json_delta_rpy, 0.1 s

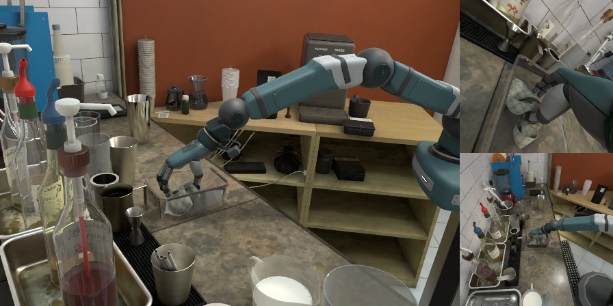R 756 296 939, 7 2 -100, 93 36 8, 45, tips 15 16 124, 21 77 125, 4 77 125. Camera 501 1145 1445, 14 -90 -41, -98 -18 5

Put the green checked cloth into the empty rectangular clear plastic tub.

{"arm": {"position": {"x": 0.3, "y": 0.0, "z": 0.4}}}
